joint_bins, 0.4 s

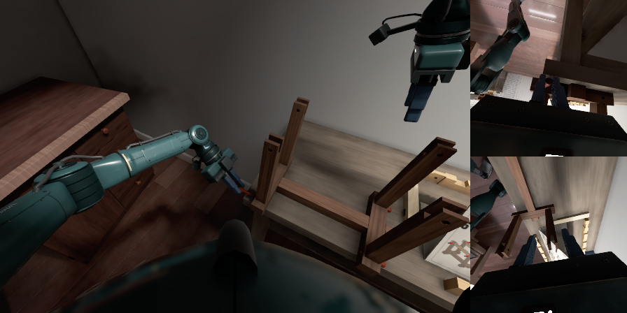R joints 125 55 -114 95 -76 108 -23, 438 -353 1129, -13 -22 -97, 86 -52 0, 51. L joints 58 18 -77 62 109 -73 89, 449 -12 823, -38 -61 -70, 85 -53 0, 14. Torso joints 423. Base. Head 0 48. Camera 108 0 1350, 67 0 -74, 0 -100 0

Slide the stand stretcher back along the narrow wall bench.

128 128 128 128 128 128 128 118 127 128 128 130 127 130 130 29 128 128 128 128 128 128
